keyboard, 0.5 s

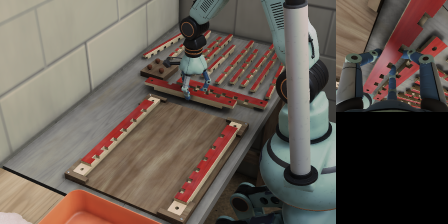R 84 856 1336, 0 100 0, 46 0 89, 44, tips 0 -34 146, 23 15 145, -24 15 145. Base. Camera 889, 0 58 82, 100 0 0

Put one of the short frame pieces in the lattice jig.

> a27 r53 s69 x17 middle -1 -1 0
